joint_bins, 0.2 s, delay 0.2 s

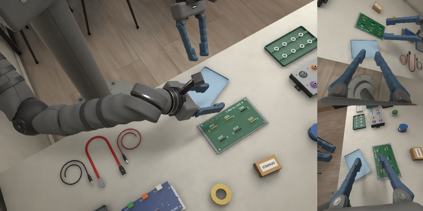R joints 46 13 -39 81 -140 80 -54, 654 51 118, 29 70 -65, 93 -37 1, 60. L joints 59 58 -72 125 -150 66 43, 541 155 127, 55 -38 -75, -25 -93 28, 30. Camera 811 -296 811, -34 31 -89, 78 61 -9

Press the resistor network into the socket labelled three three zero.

128 128 128 128 128 128 128 124 128 128 128 128 128 128 128 63
